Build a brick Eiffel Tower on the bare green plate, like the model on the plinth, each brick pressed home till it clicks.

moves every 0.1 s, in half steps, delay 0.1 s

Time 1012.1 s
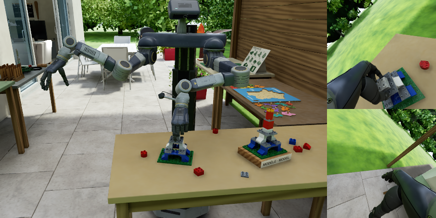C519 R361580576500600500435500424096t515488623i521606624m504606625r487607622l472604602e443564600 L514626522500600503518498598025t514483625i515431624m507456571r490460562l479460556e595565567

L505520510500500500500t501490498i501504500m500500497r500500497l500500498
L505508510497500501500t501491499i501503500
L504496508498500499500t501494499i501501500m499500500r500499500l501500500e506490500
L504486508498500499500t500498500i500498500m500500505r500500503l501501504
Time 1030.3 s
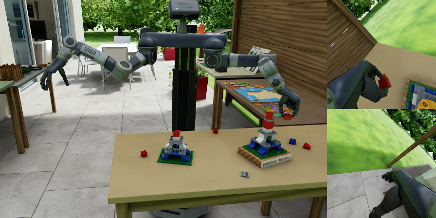C519 R361579575500600500435500424096t515488623i521606624m504606625r487607622l472604602e443563600 L644599536500600500405500532016t515475624i515433625m507455562r490457556l478459551e647551619

L434412494500522500500e491452482
L430418494500522500500e487456476
L418436492500526500500
L405460492499530502500
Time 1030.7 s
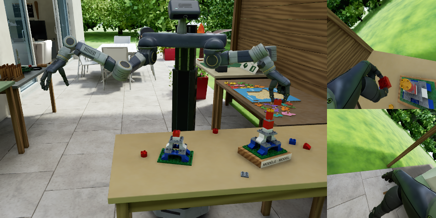C519 R361580575500600500435500424096t515488623i521606624m504606625r487607622l472604602e443564600 L630583535501600500411501546016t515475624i515433625m507455562r490457556l478459551e646543616

L396482489499532502500e483490458
L391496489500534500500e481494453
L391512489500534500500e479504450
L393524490501534503500e477510450
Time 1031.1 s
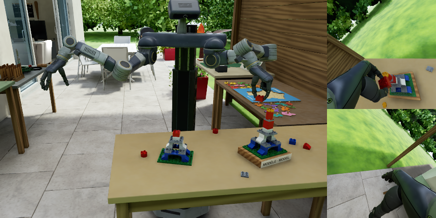C519 R361580575500600500435500424096t515488623i521606624m504606625r487607622l472604602e443563600 L604581532500600500427501569016t515475624i515433625m507455562r490457556l478459551e641541605

L395528491502534501500e476510449
L395528491500534500500e469512444
L395528491499534502500e466514446
L395528491499534502500e459516443
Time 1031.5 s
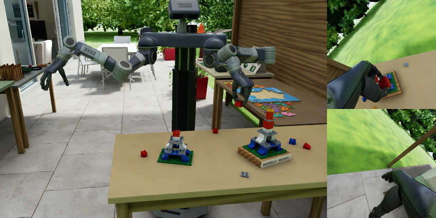C519 R361580575500600500435500424096t515488623i521606624m504606625r487607622l472604602e443563600 L581587530500600500448500585016t515475624i515433625m507455562r490457556l478459551e634543594

L395526491500534500500e458512445
L395526491500534500500e453514445
L395528491499534502500e448514448
L395528491499532502500
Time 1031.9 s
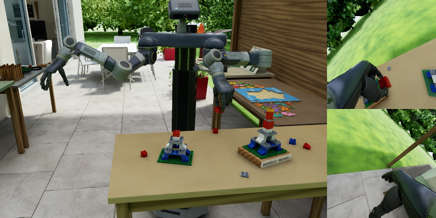C519 R361580575500600500435500424096t515488623i521606624m504606625r487607622l472604602e443564600 L558594527500600501471499596016t515475624i515433625m507455562r490457556l478459551e624546582

L396526489497532501500
L396528489497534501500
L395528491500534500500e438518459
L397528491500534500500e430510463
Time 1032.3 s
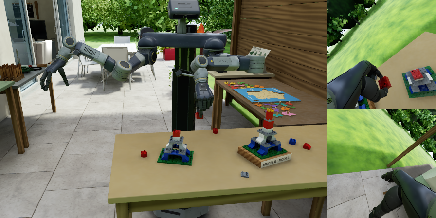C519 R361580575500600500435500424096t515488623i521606624m504606625r487607622l472604602e443564600 L537599525500600500493500600016t515475624i515433625m507455562r490457556l478459551e614550575

L403528491499532502500e437516469
L413528493499528502500e444522474
L441530494497520501500
L466534499499510502500
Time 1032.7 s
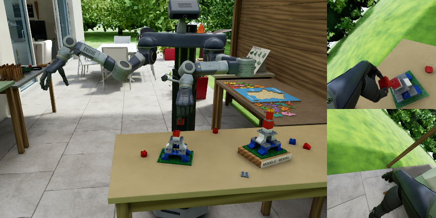C519 R361580575500600500435500424096t515488623i521606624m504606625r487607622l472604602e443563600 L517606523500600500516500599016t515475624i515433625m507455562r490457556l478459551e600553568

L487522500499504502500
L499510502
L504504501
hold
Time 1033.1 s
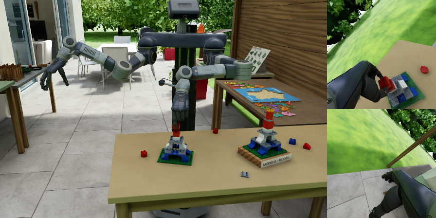C519 R361580575500600500435500424096t515488623i521606624m504606625r487607622l472604602e443563600 L514610523500600500519500598016t515475624i515433625m507455562r490457556l478459551e597556567

L502500501
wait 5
L504500501
hold
hold
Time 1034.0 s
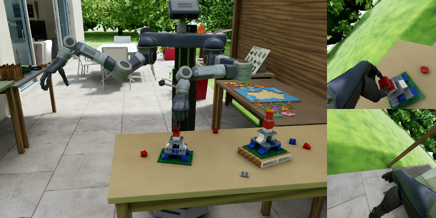C519 R361580575500600500435500424096t515488623i521606624m504606625r487607622l472604602e443563600 L514611523500600500518500598016t515475624i515433625m507455562r490457556l478459551e597556567

L503498503
Lt503486497
hold
L502504501
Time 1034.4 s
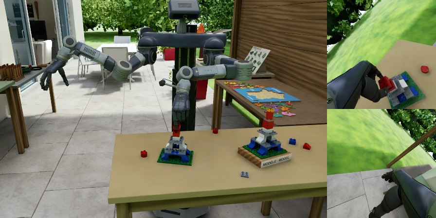C519 R361580575500600500435500424096t515488623i521606624m504606625r487607622l472604602e443563600 L515611523500600500518500598016t516475624i515433625m507455562r490457556l478459551e598556567

L503512499
L502514501t500486496
L501512503
L501508504
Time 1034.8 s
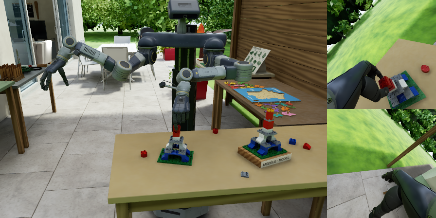C519 R361580575500600500435500424096t515488623i521606624m504606625r487607622l472604602e443563600 L515613523500600500518500598016t516474624i515433625m507455562r490457556l478459551e598558567

hold
L501502503
L501504503
hold
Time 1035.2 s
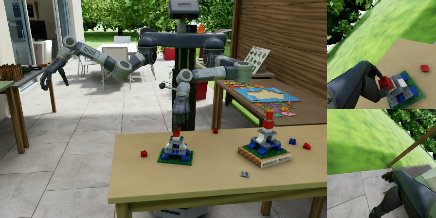C519 R361580575500600500435500424096t515488623i521606624m504606625r487607622l472604602e443563600 L515614523500600500519500598016t515474624i515433625m507455562r490457556l478459551e598559567

hold
L502502501
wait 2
L501504503t502482495i503518495m500501501
L503506503t503469489i505530488r500500501l500500501
L502510505t505459482i507539481
L502514505i507539480e496500499
L502518505r500500499
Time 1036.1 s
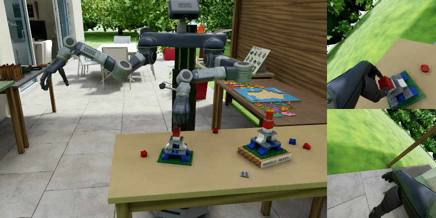C519 R361580576500600500435500424096t515488623i521606624m504606625r487607622l472604602e443564600 L515615523499600499518501598014t515473624i515433625m507456563r490457557l478459552e598559567

L502520505i508540480l500500499
L502522505m500499499
L502526505
hold
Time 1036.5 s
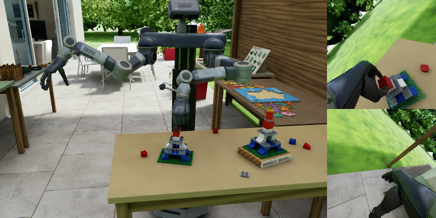C519 R361579576500600500435500424096t515488623i521606624m504606625r487607622l472604602e443564600 L515615523499600499519501598014t515472624i515433625m507455563r490457556l478459551e598559567

L503524503t504465485i507537483
L503516503t503471489i506532487
L503510503t502479494i504523493
L503506503t501493498i501508498
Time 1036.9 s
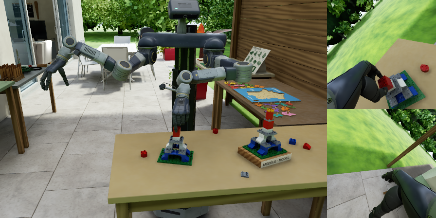C519 R361580576500600500435500424096t515488623i521606624m504606625r487607622l472604602e443564600 L515615523499600499518501598014t515472623i515433625m507455562r490457556l478459551e598559567

L503502503t500500499i500499500
L502500501t500501500i500498500
L502498501t500502500i500497500
L502494501t500503500i500496500
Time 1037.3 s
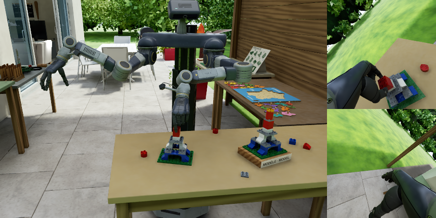C519 R361580575500600500435500424096t515488623i521606624m504606625r487607622l472604602e443564600 L515615523500600500518500598018t515475624i515430625m507455562r490457556l478459551e597559567

L502492501t500509500i500492500m500501505r500500503l501501504
L502492501i500495500m500501506r500501504l500501503
L502496501t500505501m500500506r500502507l501502506
Lm500500506r500501504l500501503
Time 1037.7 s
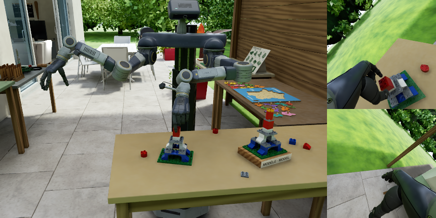C519 R361580575500600500435500424096t515488623i521606624m504606625r487607622l472604602e443564600 L515614523500600500518500598029t515483624i515424625m507456567r490458559l478460554e597558567

Lm500501505r500499503l500500503
L501496503m500501504r500500502l500500502
L501478503m500501503
L497460503e491478497
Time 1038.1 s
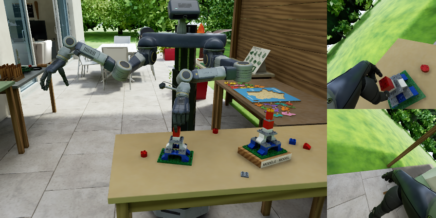C519 R361580575500600500435500424096t515488623i521606624m504606625r487607622l472604602e443564600 L515613523500600500518500598028t515483624i515424625m507456573r490458564l478460558e598558567

L473450503500502500500r500500502l501500501e472470490
L449456505r500500502l501500501e450476485
L432498508500504500500r500501501e436498484
L424542505500504500500r500501501
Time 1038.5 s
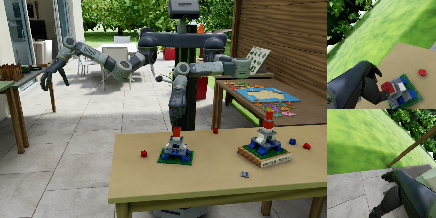C519 R361580575500600500435500424096t515488623i521606624m504606625r487607622l472604602e443563600 L507604523499600500520500598028t515483624i515424625m507457574r490459566l479461559e589553565

L426570506500504500500
L428574506500504500500
L432576508500504500500
L432576508e428536506
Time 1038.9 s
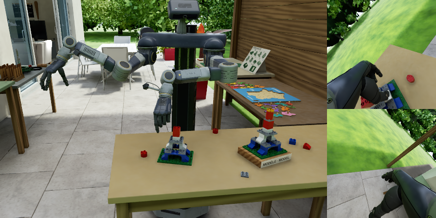C519 R361580575500600500435500424096t515488623i521606624m504606625r487607622l472604602e443564600 L490620524500600501523499597028t515483624i515424625m507457574r490460566l479461559e573562564

L439574506497502501500e433532510
L447566505497504501500
L465556504
L482542502
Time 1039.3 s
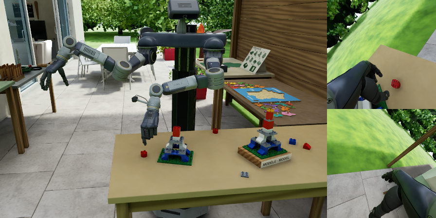C519 R360580575500600500435500424096t515488623i521606624m504606625r487607622l472604602e443563600 L477635526500600500525499597028t515483624i515424625m507457574r490460566l479461559e560569566

L495524502
L499510502
hold
L504500501
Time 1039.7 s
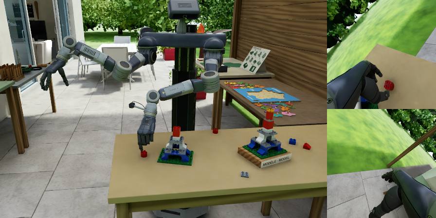C519 R361580575500600500435500424096t515488623i521606624m504606625r487607622l472604602e443563600 L476640526500600500525500597028t515483624i515424625m507457574r490460566l479461559e559571567

L504500501
hold
hold
hold
L501510503
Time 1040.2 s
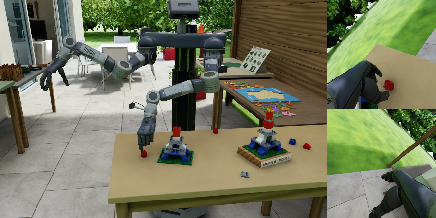C519 R361580575500600500435500424096t515488623i521606624m504606625r487607622l472604602e443563600 L476640526500600500525500597028t515483624i515424625m507457574r490460566l479461559e559571567

L501524503
L501530503
L504526501500498500500t500495500i500504500e490510505
L504522501t500488500i500512500e492506504
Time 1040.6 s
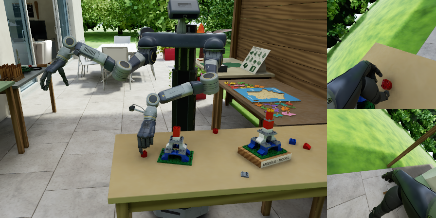C519 R361580575500600500435500424096t515488623i521606624m504606625r487607622l472604602e443563600 L476646526500600500525500597028t515483624i515424625m507457574r490460566l479461559e558574568

L501514503t501495500i501504500m500500499r500500499
L501506503t500498500i500502500m499500500r499500500
L502502501t500499499i500503499
Lt501492498i501509498m500500499r500500499l500500499
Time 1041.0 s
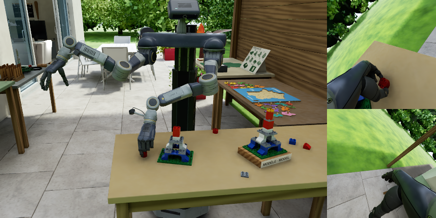C519 R361580575500600500435500424096t515488623i521606624m504606625r487607622l472604602e443563600 L476648526500600500524500597018t515476625i515430625m506457574r490460566l479461559e557575568

Lt501487497i502514497m500500497r500500497l500500497
Lt501486497i502514497
Lm500500497r500500497
Lm500500497r500500497l501499498
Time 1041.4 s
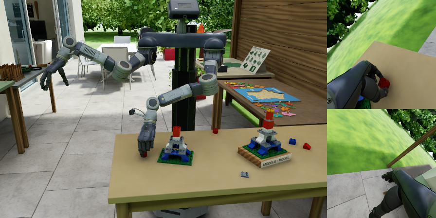C519 R361580575500600500435500424096t515488623i521606624m504606625r487607622l472604602e443563600 L476649526500600500524500597015t515474624i516433625m506457571r490460563l479461557e557575568

Lm500500497l501499498
L501494503m500500497r500500497l501499498
L503476503m500500497r500499497l500500498
L505454498
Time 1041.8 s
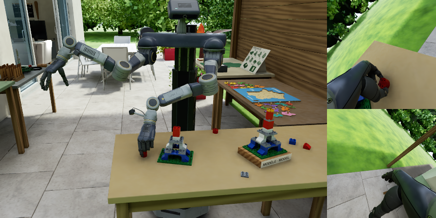C519 R361580575500600500435500424096t515488623i521606624m504606625r487607622l472604602e443563600 L476648526500600500524500597015t515474624i516433625m506457568r490460560l479460554e557574568

L517436483500496500500m500500497r500499497l500500498
L532428469500492500500e524464487
L549432451500490500500e534460487
L562440437500486500500t502486497m500499498r500499499l500499499
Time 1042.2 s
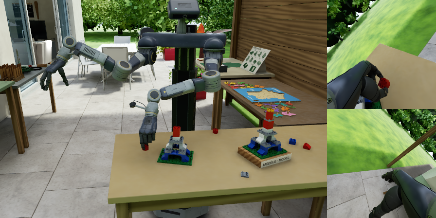C519 R361580575500600500435500424096t515488623i521606624m504606625r487607622l472604602e443564600 L480634521500600500521500598015t515474624i515433625m506457565r490459557l479460552e563567565

L570446433500484500500
L576454435500482500500
L584474436500482500500m500499499r499499499e537488496
L590496438500480500500e535492497
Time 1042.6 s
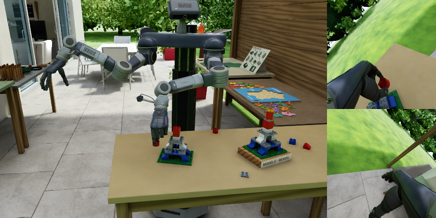C519 R361580575500600500435500424096t515488623i521606624m504606625r487607622l472604602e443564600 L495624506500600500508500600015t515474624i515433625m506456563r490458556l478459551e572563564

L593510441500480500500
L595514447500480500500
L599514452498480499500
L601514459498480499500e539508505
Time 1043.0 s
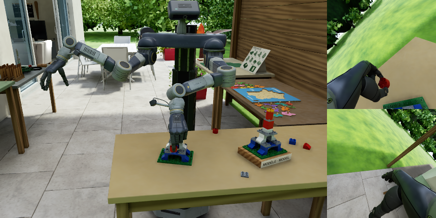C519 R361580575500600500435500424096t515488623i521606624m504606625r487607622l472604602e443564600 L515626493500600500493500600015t515474624i515433625m506455562r489458556l478459551e581564564

L603514466499480502500e540504506
L605514471500480500500e542506508
L607516478500478500500e543510511
L608514483500478500500e544510513
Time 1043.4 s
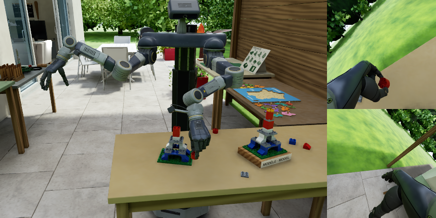C519 R361580575500600500435500424096t515488623i521606624m504606625r487607622l472604602e443564600 L538629485500600500478500598015t515474624i515433625m506455562r489458556l478459551e591566566

L608512489498480499500e546508514
L609514496498482499500e548506515
L609514502500482500500
L608514506500482500500
